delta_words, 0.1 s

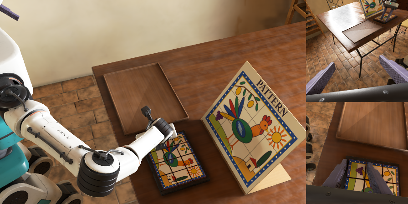R 0 1032 785, -10 87 49, 94 -8 33, 58. L -597 828 1228, 82 55 -14, -18 2 -98, 128. Camera 1066, 0 72 69, 100 0 0

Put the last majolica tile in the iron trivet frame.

R up 11 tipaway 0 open 40
